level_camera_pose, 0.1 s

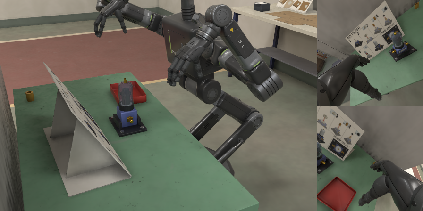R -197 354 1379, 0 100 0, -89 0 -46, 96, tips 15 -12 123, 21 106 124, 4 106 125, -13 107 122, -28 104 102. L 89 413 1019, 0 100 0, 89 0 46, 96, tips 15 12 123, 21 -106 124, 4 -106 125, -13 -107 122, -28 -104 102. Base. Camera 652, 0 45 89, 100 0 0
R451589595500600500411500454096t500500500i500500500m500500500r500500500l500500500 L522603505500600500589500546096t500500500i500500500m500500500r500500500l500500500 B500500500

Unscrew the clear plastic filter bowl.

R451589594500600500411500454096 L522603504500600500589500546096 B501543511
